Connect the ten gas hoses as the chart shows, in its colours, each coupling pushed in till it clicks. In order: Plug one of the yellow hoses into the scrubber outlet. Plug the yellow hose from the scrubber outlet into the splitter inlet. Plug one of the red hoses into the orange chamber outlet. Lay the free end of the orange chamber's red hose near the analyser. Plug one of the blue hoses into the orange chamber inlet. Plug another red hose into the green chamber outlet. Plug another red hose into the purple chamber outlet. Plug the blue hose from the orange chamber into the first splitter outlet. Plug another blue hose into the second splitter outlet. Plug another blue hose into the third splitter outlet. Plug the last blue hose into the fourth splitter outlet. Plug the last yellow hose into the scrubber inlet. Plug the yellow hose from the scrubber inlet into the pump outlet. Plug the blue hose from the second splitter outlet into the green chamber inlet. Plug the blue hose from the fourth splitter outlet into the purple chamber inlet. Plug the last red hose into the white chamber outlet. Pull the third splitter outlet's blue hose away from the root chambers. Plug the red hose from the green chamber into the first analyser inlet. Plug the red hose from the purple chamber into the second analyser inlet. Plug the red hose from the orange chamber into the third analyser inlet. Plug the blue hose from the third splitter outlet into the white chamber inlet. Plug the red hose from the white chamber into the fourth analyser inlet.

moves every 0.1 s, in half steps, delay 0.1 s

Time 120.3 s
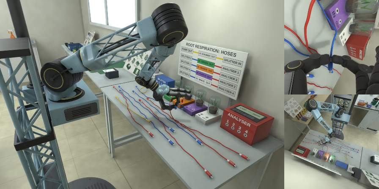C525 R555639499579561494559421482000t500485658i530616664m500509661r470616664e527519422

R491472576561502466500e529576497
R492474572563502474500t500503499i500498501m500496498r500499501
R494476569565500477500i500497502m500495497r500498502
R493476566568498480500t500504498i500497502m500494497r500497503
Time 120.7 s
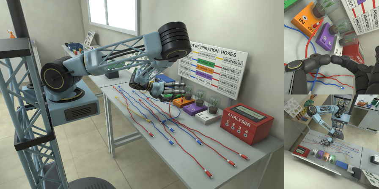C525 R553633515589542516543428446000t500487657i530615665m500506659r470616664e532534422

R492478563569498485500t500504498i500497502m500493497r500496503e520596482
R494478562570498487500t500505498i500497503m500493496r500498501e517600485
R498480559569496489500i500496503m500492496r500501499e512600487
R498484559568494491500t500502499i500492505m500497498r500493505e508600490
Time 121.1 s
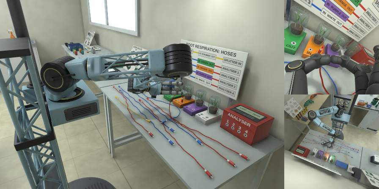C525 R552628529592522532539459418000t500487657i530612667m500506659r470613666e536554419

R502490559566494492500t500501499i500495503m500499499r500493504e506604496
R513504557554496494500r500497502
R527520556536496495500t500500499i500501499r500502498
R538536544519496497500i500502499r500502498
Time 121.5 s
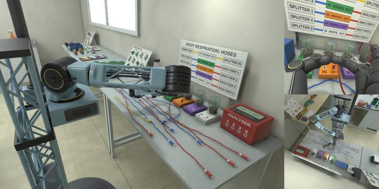C525 R555628541592506539540491409000t500487657i530607670m500507659r470608669e537572421

R546548531507498499500i500503498r500501499
R549552524t500501500
R551550523
R550536520i500501499r500501500
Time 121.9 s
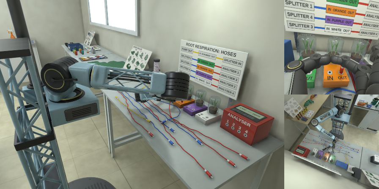C525 R565638547592503540540493409000t500486657i530609668m500507659r470609668e537579425

R543524517t500503499i500502499m500495498r500502499
R526514511t500508496i500501500m500489493r500499500
Rt500511493i500495503m500484489r500496502
Rt500512493i500493504m500483489r500493504
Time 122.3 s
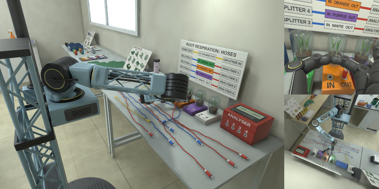C525 R571641549592504540540493409000t500488657i530610668m500505658r470609669e537580427

Rt500511494i500493504r500492505
R498500499i500492504m500484490r500492505
R481498492i500492504r500492504
R460494482i500493503
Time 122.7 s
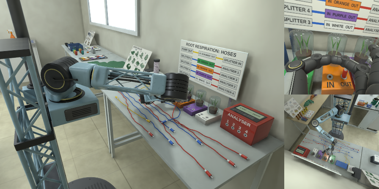C525 R569641549592504540540493409000t500489656i530600674m500505658r470600674e537580426

R438488471i500495502r500496502
R424482463499500502500r500497501e497500480
R417472454495500511500i500498501e497484464
R419460444490500524500t500510495i500500501r500499500e494466446
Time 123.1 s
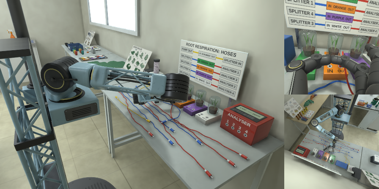C525 R555638541591508540541493409000t500489657i530595676m500506658r470595676e537578421

R420452431486502533500t500505497i500507497m500491494r500508496
R426452422482498538500t500494500i500517491m500506499r500517491
R445470424483486532500t500487501i500517490m500516501r500523486
R465490426484476524500t500487501i500516489m500517502e459410371
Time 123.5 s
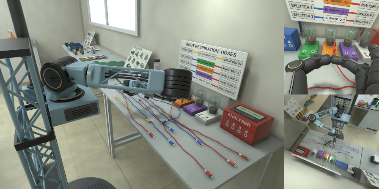C525 R539630526585534541546493411004t500484657i530609669m500511658r470610668e533564403

R483506430485470522500t500491501i500515489m500512502r500514490
R493516437479468524500i500512491r500509493
R501522440475470529500m500501500e430380401
R506524448476478533500e438382434
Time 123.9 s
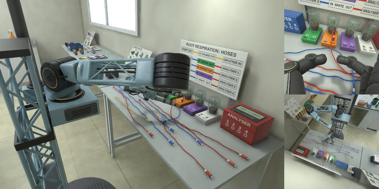C525 R537633513568553551564491424024t500475657i530624658m500523660r470624658e521543380

R508522454478488539500e449374477
R510520459478494539500t500501500m500499500r500502498e457376504
R508518464478500539500e466384525
R508518464480506539500e473384550
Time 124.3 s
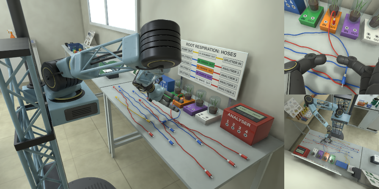C525 R538639503549575544569497428023t500476657i530625657m500522660r470623659e513521378

R508516469482508538500
R508514475482510534500r500503497
R507512477484512530500
R508510481482512527500
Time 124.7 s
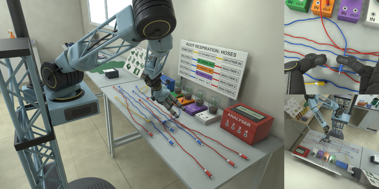C525 R539643497532589532563505423023t500476657i530625657m500522660r470623659e509501392

R507510481483512526500e490444573
R509510482482512523500e504486538
R509514478479514526500e520526504
R507516477475516529500e530542499
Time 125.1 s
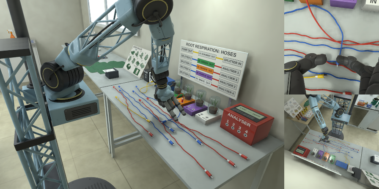C525 R540645492517597518554505416023t500476657i530625657m500522660r470622659e509497401

R505518476473518530500e535544514
R507524477468520532500
R507532477466520530500
R503542486478512517500
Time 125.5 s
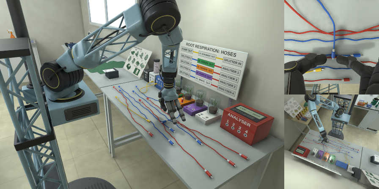C525 R541651487496600496541498409023t500476657i530625657m500522660r470622659e517506406

R500542494
R499524497
hold
hold
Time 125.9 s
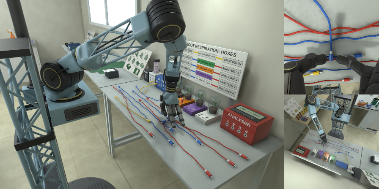C525 R541656486494600492540495408023t500476657i530625657m500522660r470622659e520510409

hold
R490500494498494499500
R480500490498488499500
R483498493500490500500
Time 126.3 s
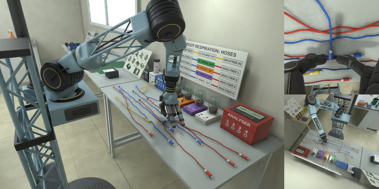C525 R539656485495599491544494410023t500476657i530625657m500522660r470622659e520509409

R494498498
hold
hold
hold
R502504501
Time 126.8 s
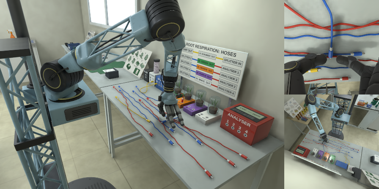C525 R538656484495599491545495411023t500476657i530625657m500522660r470622659e520509408

R502508501
R504510502498502499500
R506510502
R506510502500502500500
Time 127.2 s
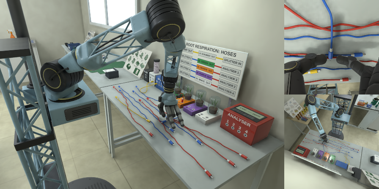C525 R539658485495599491544494411023t500476657i530625657m500522660r470622659e521510410

R504510502
R504510500
R504512502
R502512501500502500500
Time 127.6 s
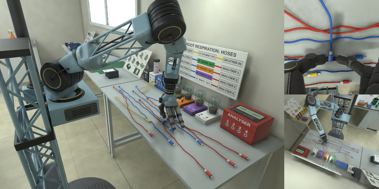C525 R540660485495599491544494410023t500476657i530625657m500522660r470622659e522512410

R502510501
R502510501
R500510500
R500508500
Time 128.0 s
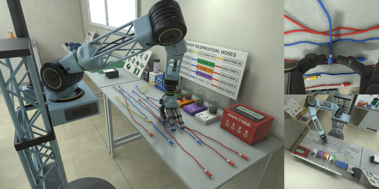C525 R540662485494599491543494410023t500476657i530625657m500522660r470622659e523514411

R500506500
R500506500
R500508500
R500506500
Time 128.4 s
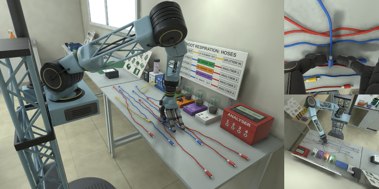C525 R540664485494599491543494410023t500476657i530625657m500522660r470622659e523515411

R500506500
R500506500
R500506500
R500506500
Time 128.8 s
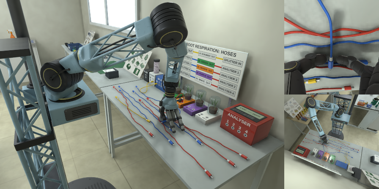C525 R540665485494599491543494410023t500476657i530625657m500522660r470622659e524516411

R500506500
R500500500t500500501
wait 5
R498500499
Rt500501501m500498500r500502498
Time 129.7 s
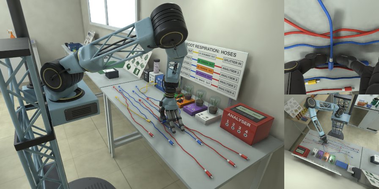C525 R540665485494599491543494410022t500476658i530625657m500522660r470622659e524516411

Rt500505500m500495500
hold
Rm500495500r500503497
Rt500503500m500495500
